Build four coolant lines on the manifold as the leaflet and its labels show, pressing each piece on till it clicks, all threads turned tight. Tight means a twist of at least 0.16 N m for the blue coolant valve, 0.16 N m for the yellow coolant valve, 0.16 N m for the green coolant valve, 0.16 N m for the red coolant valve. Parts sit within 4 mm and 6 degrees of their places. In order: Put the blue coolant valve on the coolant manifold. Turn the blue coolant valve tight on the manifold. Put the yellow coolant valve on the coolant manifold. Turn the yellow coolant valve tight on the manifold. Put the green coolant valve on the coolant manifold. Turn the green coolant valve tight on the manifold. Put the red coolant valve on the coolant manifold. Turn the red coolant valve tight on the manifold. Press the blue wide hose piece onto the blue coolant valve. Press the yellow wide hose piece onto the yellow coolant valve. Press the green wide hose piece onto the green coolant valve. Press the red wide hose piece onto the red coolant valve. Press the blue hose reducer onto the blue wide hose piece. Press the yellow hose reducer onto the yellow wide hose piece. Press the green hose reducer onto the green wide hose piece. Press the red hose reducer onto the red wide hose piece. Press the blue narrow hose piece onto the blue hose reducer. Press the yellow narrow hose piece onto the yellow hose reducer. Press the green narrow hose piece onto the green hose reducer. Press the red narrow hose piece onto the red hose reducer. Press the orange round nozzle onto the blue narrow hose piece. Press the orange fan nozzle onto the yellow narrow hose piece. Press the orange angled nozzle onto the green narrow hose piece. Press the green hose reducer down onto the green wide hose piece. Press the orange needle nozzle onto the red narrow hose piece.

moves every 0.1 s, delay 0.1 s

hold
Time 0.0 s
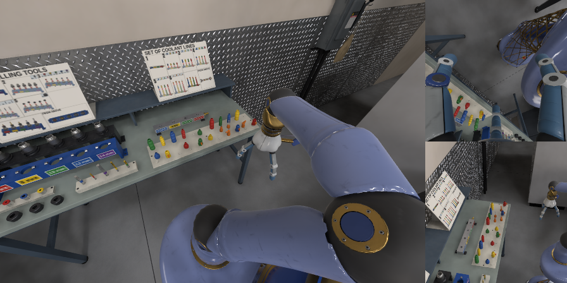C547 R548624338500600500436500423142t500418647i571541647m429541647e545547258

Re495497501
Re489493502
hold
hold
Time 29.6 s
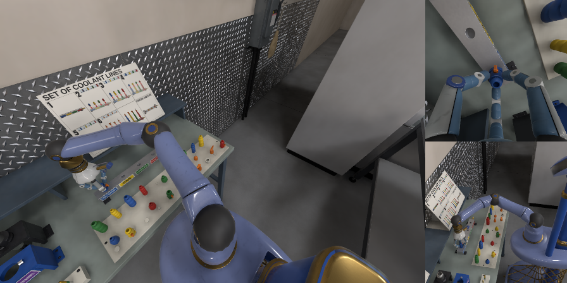C547 R376668331501600500484500401026t500479646i518510647m481511646e456597344

Rt500503498i494496497m504497498
Rt500509496i487492493m511494494
Rt500508496i488493493
Rt500509496i487492493m510495495
R500499500500502500500t500512494i483490490m514492493
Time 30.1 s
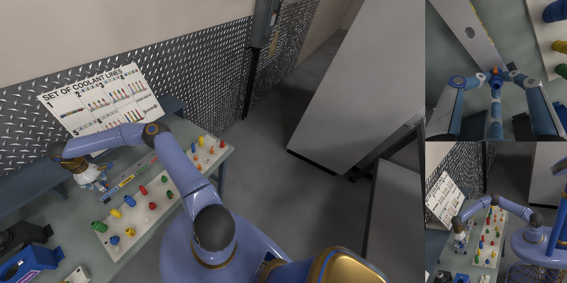C547 R376669331501600500484500401021t500481646i516509646m485509645e456598344

R500499500500511500500i483489490m514492492
R500499500500524500500
R500499500500539500500
R500499501500551500500t500513494i481490489m514491492
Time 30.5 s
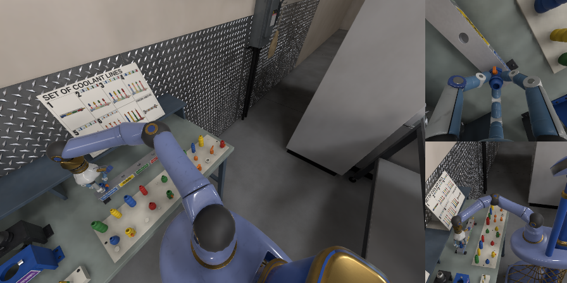C547 R376669331501600500462500408020t500481645i516508646m485509644e456597344

R501499501500557500500t500515493i478489487m517490490
R501499501500558500500t500517491i476487484m519488488
R501499500500559500500t500518490i475486483m520487487
R501499500500558500500t500517491i475487484
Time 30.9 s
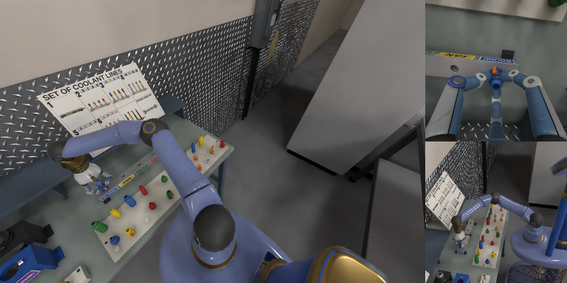C547 R376669332500600499407500464019t500482645i516508646m486509644e456594343

R500499500500559500500m519488487
R500499500500559500500
R500499500500559500500
R500499500500558500500
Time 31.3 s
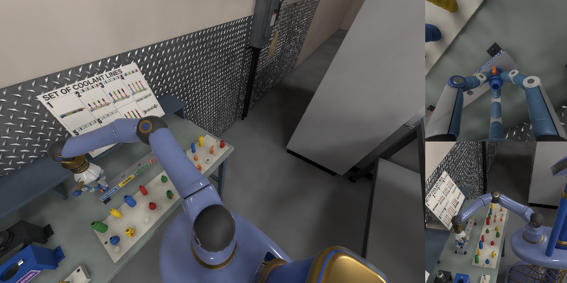C547 R376669332500600499411500545019t500482645i515508646m486509644e456589341

R500499500500558500500
R500499500500558500500e499493495
R500499500500558500500e500497498
R500499500500558500500e500499500
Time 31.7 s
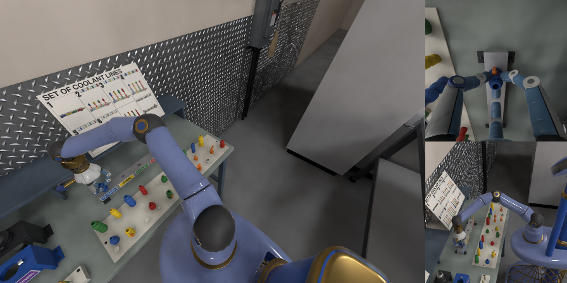C547 R376669332499600500474500596019t500482645i515508646m485508644e455585339

R500499500500558500500e500499500
R500499501500558500500e500501501
R500499501500559499500e499502500
R499499501500557499500e499502500
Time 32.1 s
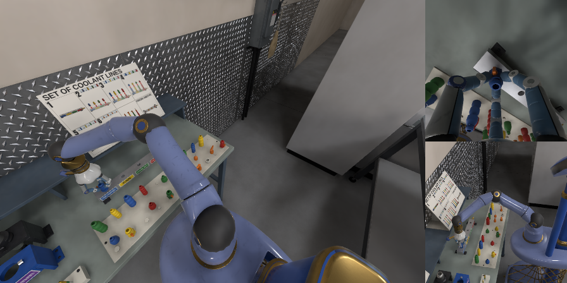C547 R376669332499600500554500584019t500482645i515509646m485508644e456585339

R499499501501547500500e499501500
R499499501501534500500
R500499501500519500500
hold
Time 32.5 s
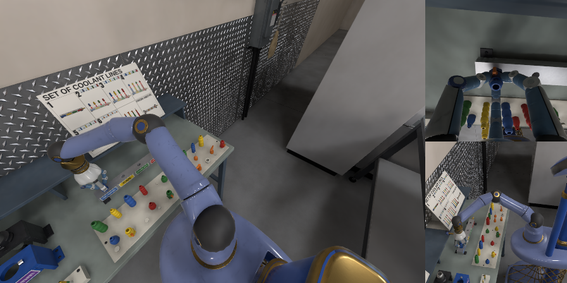C547 R376669332500600500592500539019t500482645i514509645m485509645e455586339

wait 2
Rt500509496i487493493m511493494
R499498501t500499500i499500500m501500500
Ri501500500m499500500
R500498501t500499500i501500500m499501500
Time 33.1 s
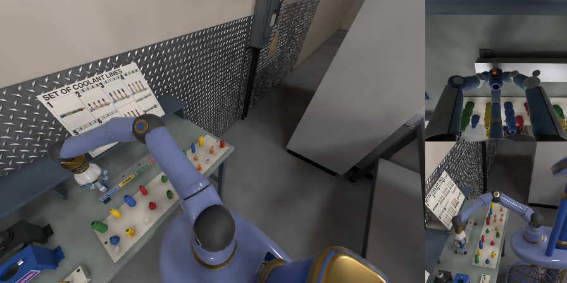C547 R376669332500600500593500536022t500481645i515510646m483509645e455585338

R500493501500496500500t500498500i502500499m500500499
R500488501500491500500t500498500i502501500m500500499
R499489501500482500500m500500499
R500493500500473500500i502501500
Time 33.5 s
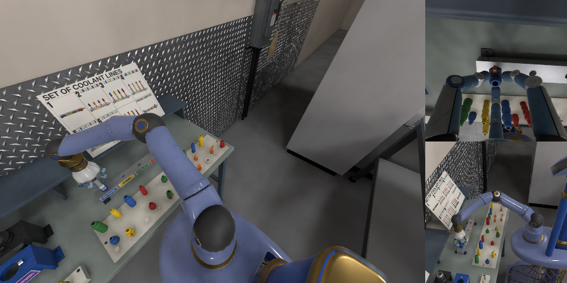C547 R376665332500600500590500544025t500479645i517510646m482510645e456584338

R500497500500461500500t500498501i503502501m498501501
R500499500500451500500i503502501m498502502
R500500500500445500500t500497501i503501501m498502502
R500500499500444500500e502513508
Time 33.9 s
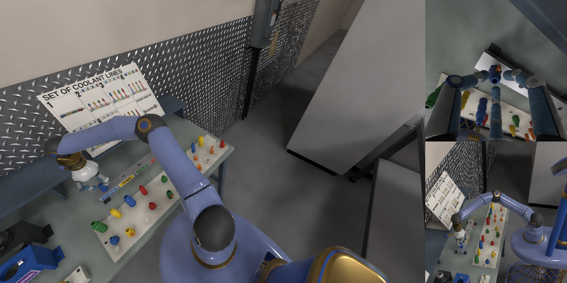C547 R376664332500600500549500587030t500477646i520512647m480511646e456586340

R501500499500445500500m499501500
R501500500500445500500
R500500500500444500500
R500500500500443500500
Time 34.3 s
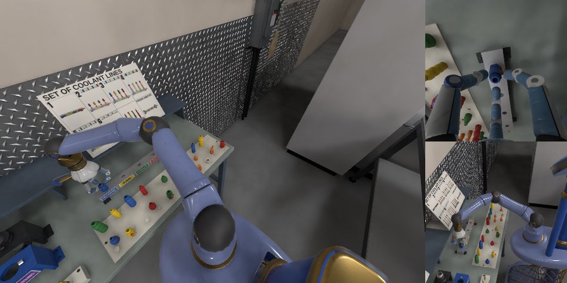C547 R376664332500600500472500596033t500475646i521512647m479512646e457591343

R500500499499445500500
R500500499500445500500
R500500500500445500500
R500500500500445500500e499503500
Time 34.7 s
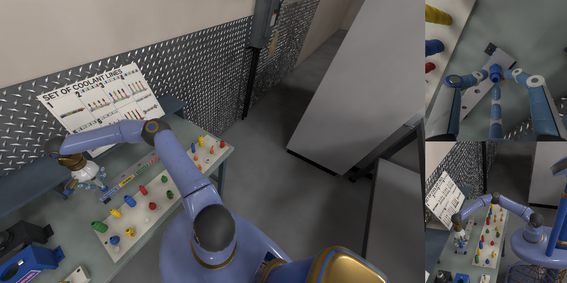C547 R376665332500600500411500546033t500475647i521512647m479513646e457595344

R500500500500444500500
R500499499500443500500
R500499499500444500500e499499499
R500500500500444500500e499496498
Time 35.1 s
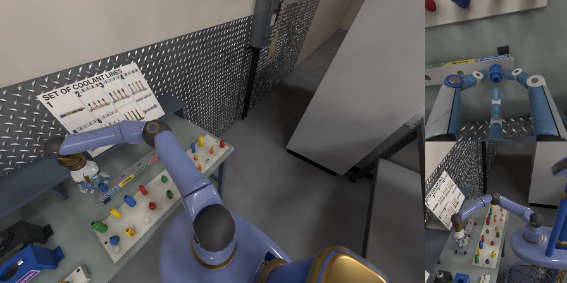C547 R376664332500600499405500468033t500475647i521512647m479513646e457596344

R501500500500444500500
R501500499500445500500
R500501499500450500500e500498499
R500504500500459500500t500503500i497498500m502499500
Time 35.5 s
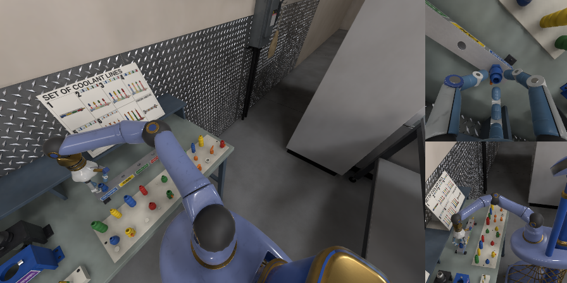C547 R376664331501600500456500410033t500475647i521512647m479513646e457596344

R500509500500472500500t500505500i495497500m504498500
R500512500500484500500t500505500
R500509500t500505500i495497500m504497500
Rt500504500i499499500m504497500
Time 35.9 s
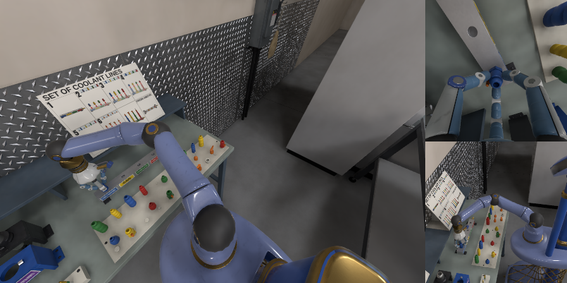C547 R376668331501600500490500400025t500480647i517510647m482511646e456598344

R500500500500500501500t500501500i498499499m500499500
Rt500510495i486492492m512493493
R500501499500500500500t500519489i475485483m523487484
Rt500520489i475485483m523487485
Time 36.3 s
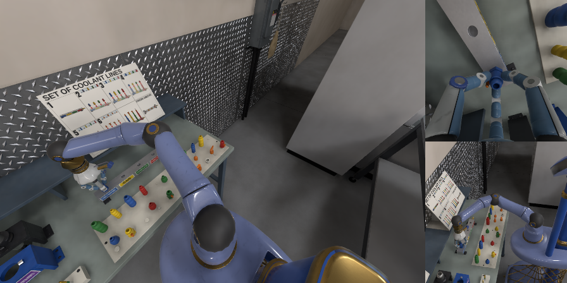C547 R376669332500600500491500400021t500482646i516509646m484509646e457598345

R500500500500502500500t500515493i481488489m517490490
R500499500500511500500t500518491i476486485m522488487
R500499500500523500500i477486485m521488487
R500499500500537500500t500516492i478488487m519488489
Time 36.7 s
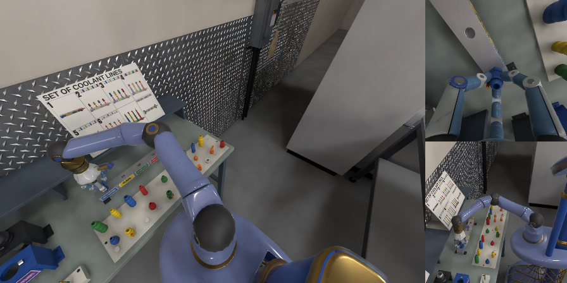C547 R376669332501600500480500402019t500482646i516508646m485509645e456598344

R500500500500547500500m518488489
R500500499500552500500t500518490i475487484m520487486
R500499500500552500500t500521488i472486481m523485484
R500499500500552500500t500523487i470484479m525484482
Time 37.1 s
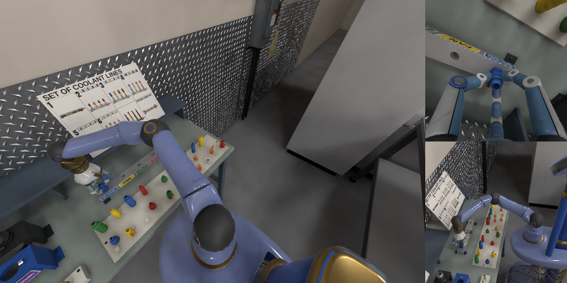C547 R376669332500600500424500435019t500482646i516508646m486509645e456595343

R500500500500553500500
R500500499500553500500
R500499500500553500500i470485479
R499500500500552500500
